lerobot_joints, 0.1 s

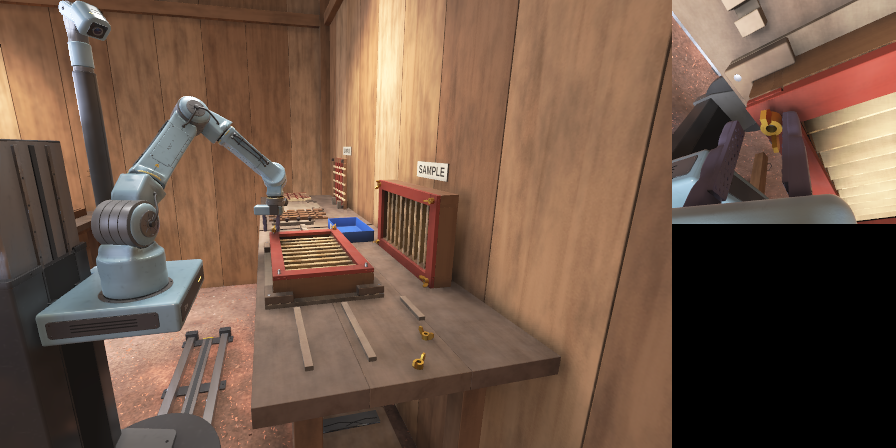R joints -72 43 -45 107 26 56 93, 432 326 98, 0 0 -100, 98 -20 0, 36. Torso joints 497. Base. Camera 403 -864 391, 21 95 -23, 98 -21 0
{"j1.pos": -71.9, "j2.pos": 42.9, "j3.pos": -44.6, "j4.pos": 106.8, "j5.pos": 25.6, "j6.pos": 55.5, "j7.pos": 93.0, "grip.pos": 50, "t1.pos": 497.3, "forward.pos": 0.0, "left.pos": 0.0, "turn_left.pos": 0.0}

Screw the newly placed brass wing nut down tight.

{"j1.pos": -71.8, "j2.pos": 42.1, "j3.pos": -45.0, "j4.pos": 106.9, "j5.pos": 24.7, "j6.pos": 56.1, "j7.pos": 92.8, "grip.pos": 61, "t1.pos": 497.4, "forward.pos": 0.0, "left.pos": 0.0, "turn_left.pos": 0.0}
